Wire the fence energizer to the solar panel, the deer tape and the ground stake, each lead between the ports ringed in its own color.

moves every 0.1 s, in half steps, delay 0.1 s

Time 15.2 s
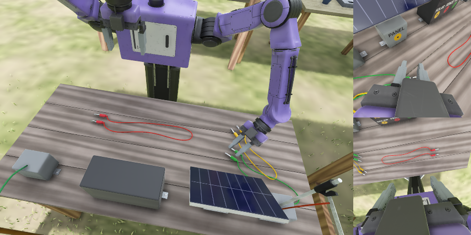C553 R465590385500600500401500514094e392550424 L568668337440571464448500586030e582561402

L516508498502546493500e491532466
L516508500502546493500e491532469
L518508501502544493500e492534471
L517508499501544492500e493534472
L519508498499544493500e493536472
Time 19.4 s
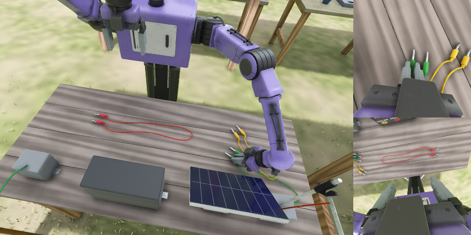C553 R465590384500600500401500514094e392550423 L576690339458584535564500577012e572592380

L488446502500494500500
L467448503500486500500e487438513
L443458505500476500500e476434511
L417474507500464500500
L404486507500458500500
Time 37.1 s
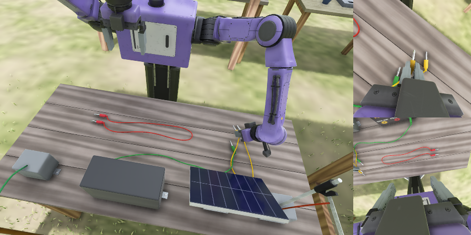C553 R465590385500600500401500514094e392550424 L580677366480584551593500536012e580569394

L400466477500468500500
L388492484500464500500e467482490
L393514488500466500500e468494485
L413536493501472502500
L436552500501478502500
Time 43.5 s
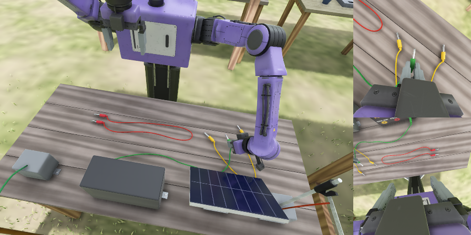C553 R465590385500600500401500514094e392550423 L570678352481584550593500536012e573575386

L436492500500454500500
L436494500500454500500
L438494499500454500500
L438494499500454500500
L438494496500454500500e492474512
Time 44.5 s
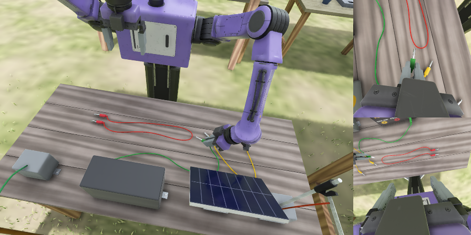C553 R465590385500600500401500514094e392550423 L541675351452584525546500589012e571565391

L441494496500454500500
L439492494500454500500
L441492496500456500500
L441494496500456500500e485480510
L441494496498456501500e485482510
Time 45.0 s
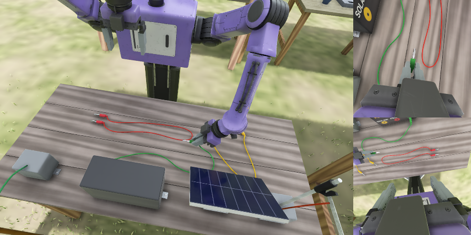C553 R465590385500600500401500514094e392550423 L527674350447584505509500600012e568559394

L442494495500454500500
L443494496500454500500
L443494496500454500500
L443494496498454501500
L445494495498454501500
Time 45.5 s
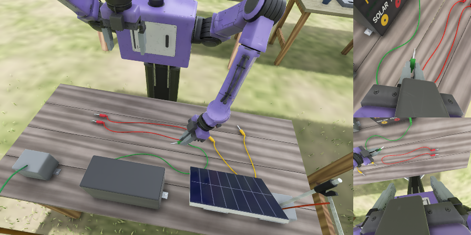C553 R465590385500600500401500514094e392550423 L514673349448584486473500596012e566556396

L445492495498456501500
L448494495500458500500
L455494498500462500500
L463496499500468500500
L473496498500476500500
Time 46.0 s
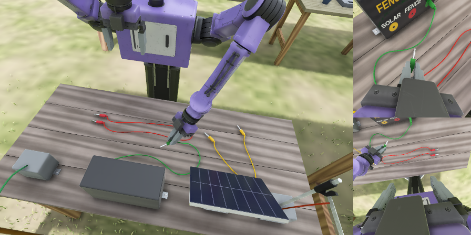C553 R465590385500600500401500514094e392550423 L503672348455584471446500584012e565557395

L482498499500484500500
hold
hold
hold
hold
B500500497
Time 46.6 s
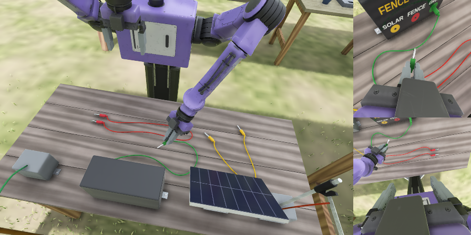C553 R465590385500600500401500514094e392550423 L500671348458584467439500579012e566558394

B502500488
B504500474
R497500500 L496500498 B507500459
L493500498500500500500 B509500447
R494500499 B511499437
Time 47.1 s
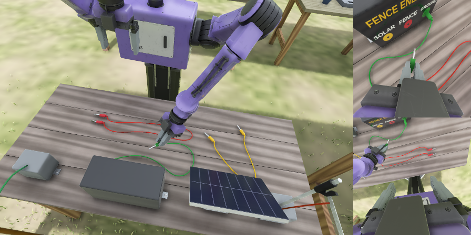C553 R456590385500600500403500524094e387550431 L487671344454584471447500585012e557558383

B512499429
B512499423
B513499420
B513499419
R498500501 B513499422
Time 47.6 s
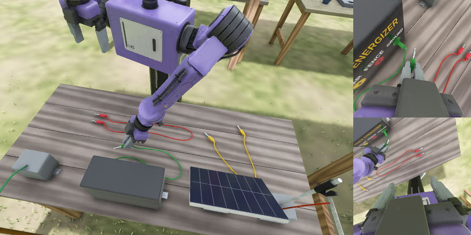C553 R434590389500600500411500546094e380550448 L455671342449584483469500595012e536559365

B512499427
B512499434
B510499443
B508500454
B505500467
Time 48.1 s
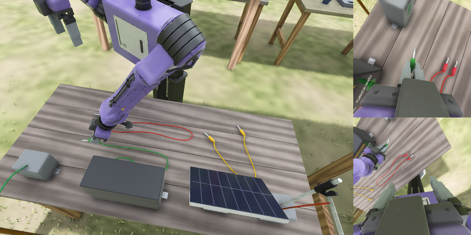C553 R414590398500600500425500566094e375550469 L423672347446584496492500600012e506558350

B503500481
R504500499 L504498499
hold
hold
hold
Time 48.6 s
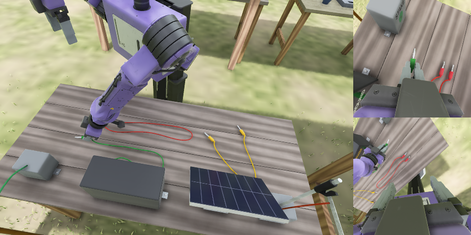C553 R411590400500600500428500569094e375550474 L418671349446584498497500600012e498558348

hold
hold
hold
hold
L496500501500496500500
L488502502500490500500
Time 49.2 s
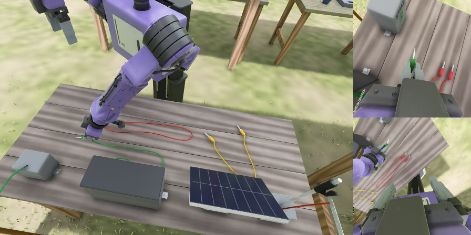C553 R411590400500600500428500569094e375550474 L418671349446584498497500600012e498558348

L477502506500480500500
L465504507500470500500
L459506510500462500500
L453506509498458501500
L452506510498456501500
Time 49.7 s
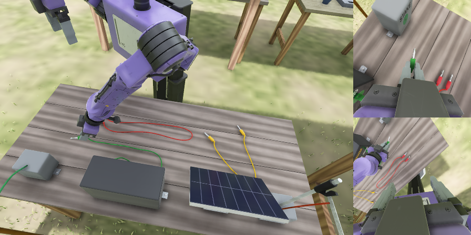C553 R411590400500600500428500569094e375550474 L412672350447584489480500598012e494562346

L450506511498456501500
L450506511501454502500
L450506511501454502500
L452506513500454500500
L452506513500456500500e434522529
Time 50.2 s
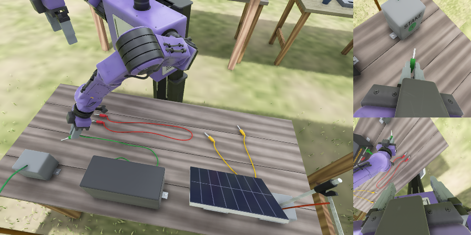C553 R411590400500600500428500569094e375550474 L401674352454584472447500585012e481566349

L453506512498456501500
L453506512498456501500
L453506512498456501500
L454506513500456500500
L454506513500456500500
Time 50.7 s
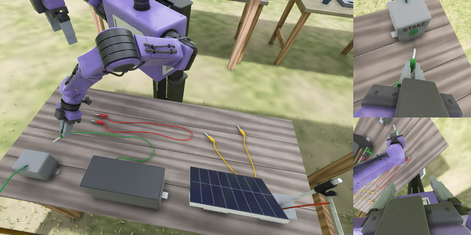C553 R411590400500600500428500569094e375550474 L390675355466584457421500562012e466571356

L454506513500454500500
L454506513500456500500
L457508511500458500500
L463508504498462501500
L469508496498468501500
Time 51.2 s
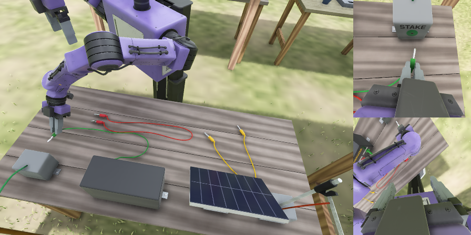C553 R411590400500600500428500569094e375550474 L380677358484584448405501531012e453580366

L479510481498478501500
L488512469
L495512465501496502500
L499508470
L499506480
